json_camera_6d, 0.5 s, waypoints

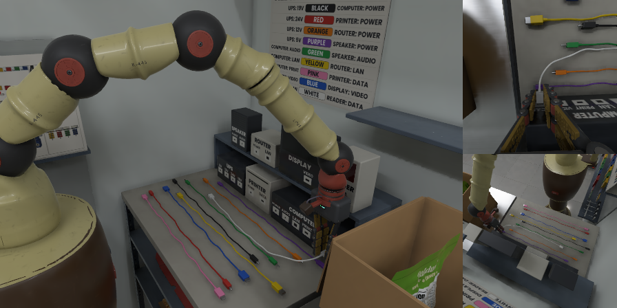R 253 260 926, 2 90 43, -54 -35 76, 16. Base. Camera 660, 0 -92 -40
{"arm": {"position": [0.253, 0.260, 0.926], "rotation": [-0.840, 0.253, -0.481, -0.543, -0.350, 0.763], "gripper": 0.016}, "base": [0.000, 0.000, 0.000]}

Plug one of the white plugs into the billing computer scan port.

{"arm": {"position": [0.264, 0.257, 0.932], "rotation": [-0.839, 0.264, -0.476, -0.544, -0.348, 0.764], "gripper": 0.008}, "base": [0.000, 0.000, 0.000]}
